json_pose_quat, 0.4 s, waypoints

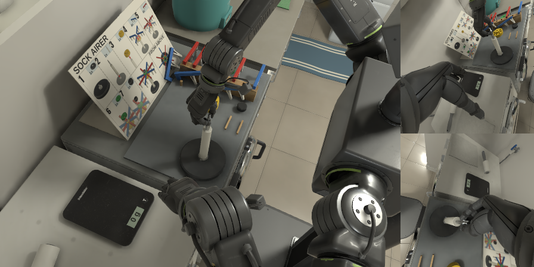R 415 23 242, -16 -31 -94, 42 84 -35, 5, tips 10 29 104, 21 46 106, 5 48 105, -9 35 48, -18 35 43. L 338 306 343, -7 5 -100, -82 57 8, 81, tips 13 10 103, 18 -89 104, 3 -90 105, -11 -90 102, -24 -88 86. Base. Camera 264 512 939, 18 -52 -83, -91 -42 7
{"right": {"position": [0.415, 0.023, 0.242], "rotation": [0.042, -0.229, -0.957, 0.172], "gripper": 0.005, "thumb": [0.010, 0.029, 0.104], "index": [0.021, 0.046, 0.106], "middle": [0.005, 0.048, 0.105], "ring": [-0.009, 0.035, 0.048], "little": [-0.018, 0.035, 0.043]}, "left": {"position": [0.338, 0.306, 0.343], "rotation": [0.017, 0.462, -0.886, -0.038], "gripper": 0.081, "thumb": [0.013, 0.010, 0.103], "index": [0.018, -0.089, 0.104], "middle": [0.003, -0.090, 0.105], "ring": [-0.011, -0.090, 0.102], "little": [-0.024, -0.088, 0.086]}, "base": [0.000, 0.000, 0.000]}

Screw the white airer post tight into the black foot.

{"right": {"position": [0.414, 0.022, 0.242], "rotation": [0.123, -0.695, -0.697, 0.123], "gripper": 0.000, "thumb": [0.015, 0.041, 0.100], "index": [0.019, 0.040, 0.104], "middle": [0.005, 0.042, 0.102], "ring": [-0.009, 0.035, 0.047]}, "left": {"position": [0.337, 0.306, 0.343], "rotation": [0.016, 0.462, -0.886, -0.039]}}
